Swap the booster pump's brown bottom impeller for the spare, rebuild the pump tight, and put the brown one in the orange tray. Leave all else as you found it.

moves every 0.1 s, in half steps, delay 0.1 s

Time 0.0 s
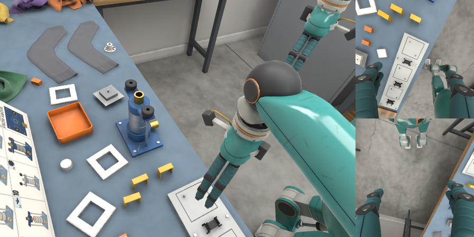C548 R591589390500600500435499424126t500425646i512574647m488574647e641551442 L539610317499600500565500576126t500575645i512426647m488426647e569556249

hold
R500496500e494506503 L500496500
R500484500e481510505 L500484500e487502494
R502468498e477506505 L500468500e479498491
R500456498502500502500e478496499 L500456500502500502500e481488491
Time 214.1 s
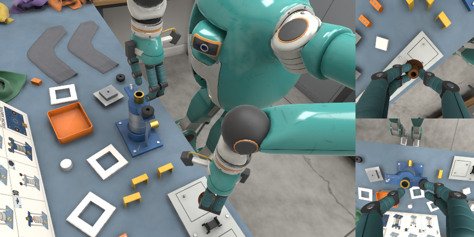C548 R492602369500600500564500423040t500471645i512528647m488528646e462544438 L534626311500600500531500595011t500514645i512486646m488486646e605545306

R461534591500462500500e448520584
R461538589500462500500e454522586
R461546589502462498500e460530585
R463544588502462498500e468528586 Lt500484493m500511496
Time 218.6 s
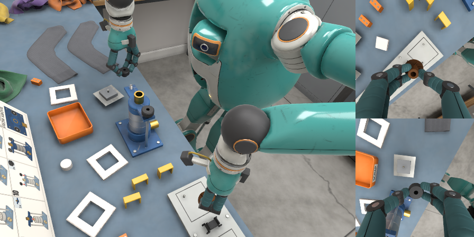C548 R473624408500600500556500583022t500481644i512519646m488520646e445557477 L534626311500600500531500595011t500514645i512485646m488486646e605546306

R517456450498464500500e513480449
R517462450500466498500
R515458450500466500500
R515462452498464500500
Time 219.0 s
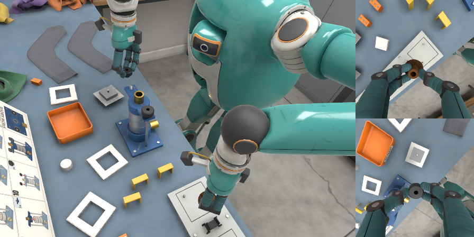C548 R477615397500600500532500595022t500481644i512519646m488520646e447553466 L534626311500600500531500595011t500514645i512485646m488486646e605546306

R514466458498464500500
R513472463500466500500
R510478469500466500500
R508484475500470500500
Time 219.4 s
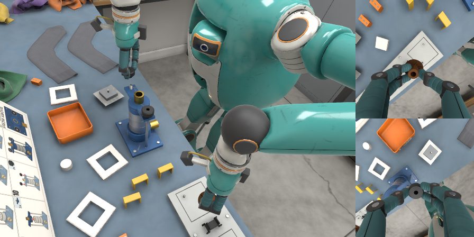C548 R480607388500600500506500600022t500481644i512519646m488520646e450551456 L534626311500600500531500595011t500514645i512485646m488486646e605546306

R504490482500478502500
R504494488498488502500
R503498494498496500500
R500500498
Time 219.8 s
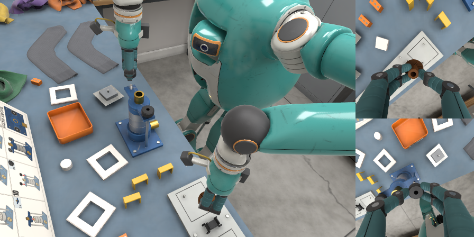C548 R481605383499600500489500599022t500481644i512519646m488520646e452550452 L534626311500600500531500595011t500514645i512485646m488486646e605546306

hold
hold
R500510500e500498498
R500520500
R500524500
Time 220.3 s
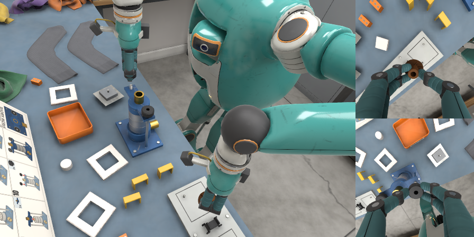C548 R481606383500600499488501599022t500481644i512519646m488520646e452550452 L534626311500600500531500595011t500514645i512485646m488486646e605545306

R500524500
R500524500
R500522500
R500516500
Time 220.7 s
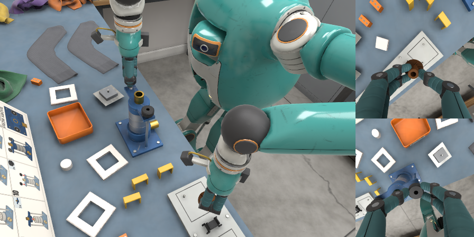C548 R481611383500600499488501599022t500481644i512519646m488520646e452553452 L534626311500600500531500595011t500514645i512485646m488486646e605545306

R498510500t500529485i500473488m500473489
R498504500
hold
hold
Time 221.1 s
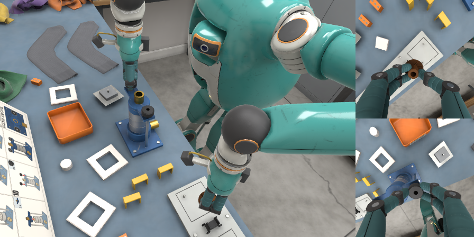C548 R482613383500600500488500599022t500481644i512518646m488520646e452554452 L534626311500600500531500595011t500514645i512485646m488486646e605545306

R496502501500546500500
R496502501500590500500e502488502
R497502504500606500500
R497502504500608500500
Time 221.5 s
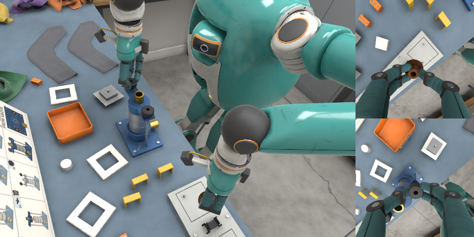C548 R481613383500600500530500595022t500481644i512518646m488520646e452553452 L534626311500600500531500595011t500514645i512485646m488486646e605546306

R499502504500610500500e502486502
R499502504500610502500
R501502504500608502500
R501502504500606500500e504486501
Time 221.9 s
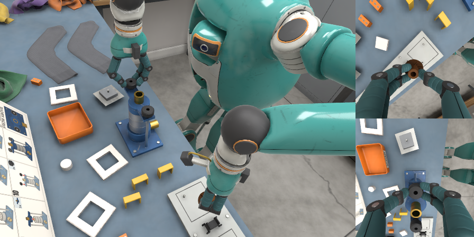C548 R481613384500600500590500543022t500481644i512518646m488520645e452551452 L534626311500600500531500595011t500514645i512485646m488486646e605546306

R502502502500608500500
R504502503500608500500
R504502503500608500500e504484499
R504502501502608500500
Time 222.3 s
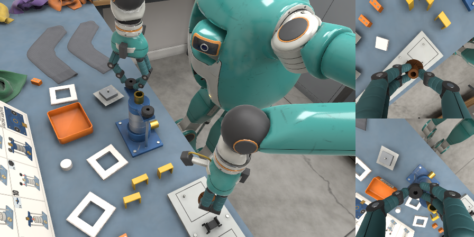C548 R482613384500600500593500464022t500480644i512518646m488520645e453548453 L534626311500600500531500595011t500514645i512485646m488486646e605545306

R504502501502608500500e506480497
R504502499500608500500
R504502499500608500500
R504502499500608500500e509480495
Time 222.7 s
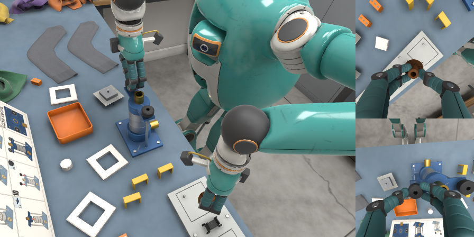C548 R482613384500600500538500408022t500480644i512518646m488519645e454544452 L534626311500600500531500595011t500514645i512485646m488486646e605546306

R505502497502608500500
R505502497502608500500
R503502496500608500500e511480493
R503502494500606500500
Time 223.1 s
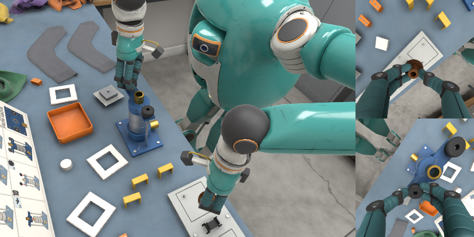C548 R482613384500600500459500409022t500480644i512518646m488519645e455540452 L534626311500600500531500595011t500514645i512485646m488486646e605546306

R501502494500606500500
R501502494500608500500e513476496
R499502496500608500500
R499502496500608500500
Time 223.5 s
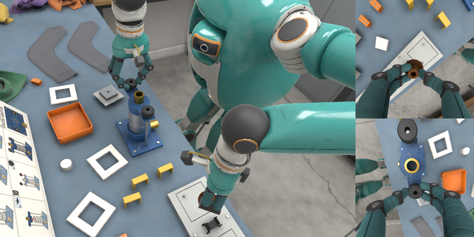C548 R482613383500600500406500467022t500480644i512518646m488519645e458535451 L534626311500600500531500595011t500514645i512485646m488486646e605546306

R497502495500608500500e515478492
R497504495500608500500t500524489i500481492m500480492
R496504497500608500500t500508497i500493498m500493498e519470497
R496502497500596500500t500499500i500501500m500501500
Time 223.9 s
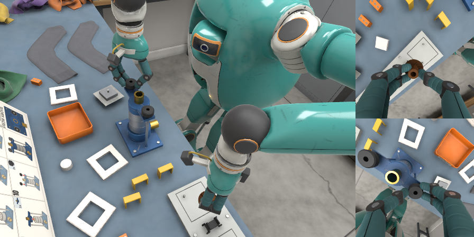C548 R482613383500600500411500545022t500480644i512518646m488520645e461530450 L534626311500600500531500595011t500514645i512485646m488486646e605546306

R498502498500540500500t500498500i500502500m500502500
R500504498500480500500t500498500i500503500m500503500 Li500512495
R500502500500450500500t500498500
R502500500500440500500
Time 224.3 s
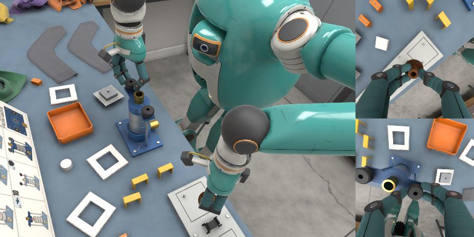C548 R482614383500600500420500560028t500477645i512521646m488523646e463527449 L534626311500600500531500595011t500514645i512485646m488486646e605546306

R502500500500420498500
R502500500498400498500i500502500e485522506
R502500500498392500500
R502498502500390500500
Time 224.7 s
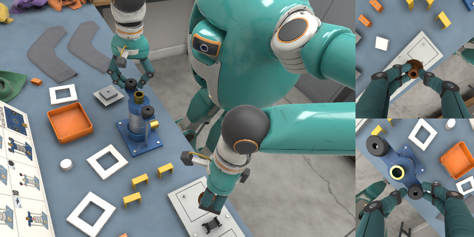C548 R482614383500600500400500499030t500476645i512522646m488523646e460532450 L534626311500600500531500595011t500514645i512485646m488486646e605545306

R502500502500390500500t500499500i500501500m500501500e490520503
R502500502500388500500
R502500502500388500500i500501501m500501501
R500502502500390498500t500499501e490524501
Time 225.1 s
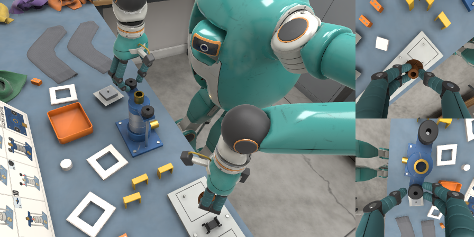C548 R483613383500600500434500425031t500475645i512523646m488524646e457537451 L534626311500600500531500595011t500514645i512485646m488486646e605545306

R498500502500390498500i500501501
R500498502500390500500i500501500
R500500502500388500500t500499500e494518501
R498500500500388500500
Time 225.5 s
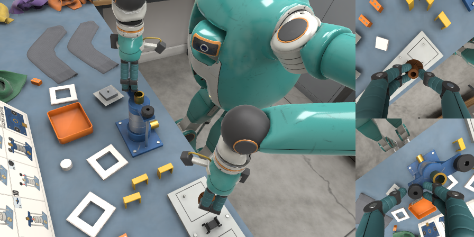C548 R482613384500600500510500401033t500474646i512524647m488525647e455542452 L534626311500600500531500595011t500514645i512485646m488486646e605545306

R498500498500390500500
R498502500500388500500m500501500e494518499
R498500500500390500500
R500500500500390500500
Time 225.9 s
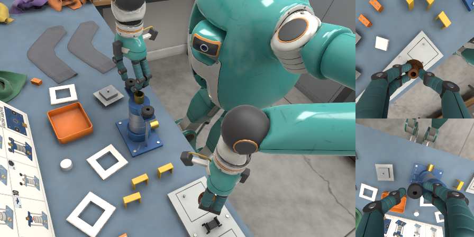C548 R482614384500600500581500442034t500474645i512525647m488524647e453546452 L534626311500600500531500595011t500514645i512485646m488486646e605546306

R500500498500390500500e498512498
R500500498500390500500
R498500498500390500500
R498502500500390500500e498514498
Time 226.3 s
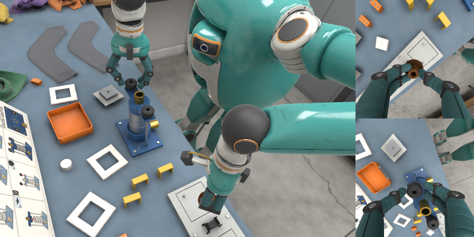C548 R482613383500600500598500520035t500474645i512525647m488525647e452549452 L534626311500600500531500595011t500514645i512485646m488486646e605545306

R500500500500390500500
R502498498500388500500
R502500498500388500500e498510498
R500500500500388500500t500504500i500496500m500496500
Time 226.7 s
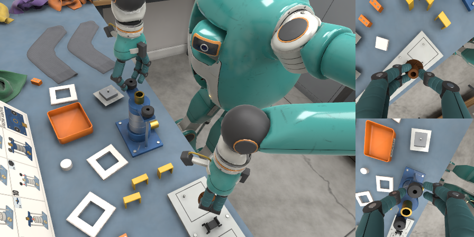C548 R482613383500600500550500586035t500474645i512525647m488525647e452553452 L534626311500600500531500595011t500514645i512485646m488486646e605545306

R500500500500390500500t500505500i500495500m500495500
R502500500500398500500t500505500m500495500e500508498
R502500500500434500500t500505500i500495500m500495500
Rt500506498i500495499m500496499
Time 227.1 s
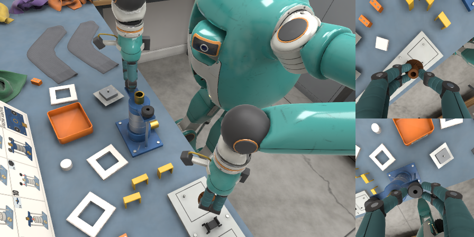C548 R482613383500600500476500597027t500477646i512521647m488521647e452555452 L534626311500600500531500595011t500514645i512485646m488486646e605545306

Rt500519492i500485495m500486495
Rt500530484i500476489m500478490
R500500500500508500500
R498500500500546500500t500530484i500475489m500477490
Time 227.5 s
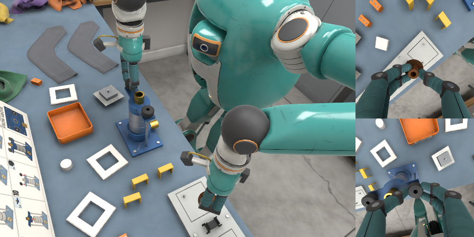C548 R482613383500600500473500596022t500480645i512520646m488518646e452555452 L534626311500600500531500595011t500514645i512485646m488486646e605546306

R498498500500588500500t500531484i500474489m500476490
R498498500500608500500t500532483e502486500
R498500500500610500500
R498498500500610500500
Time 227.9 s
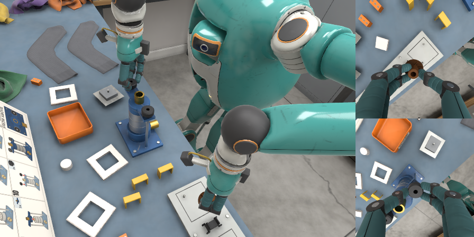C548 R482613383500600500536500593022t500481644i512520646m488518646e452554451 L534626311500600500531500595011t500514645i512485646m488486646e605545306

R498498500500612500500e504484501
R498500500500610500500
R498500500500610500500
R500498502500612500500e502482502
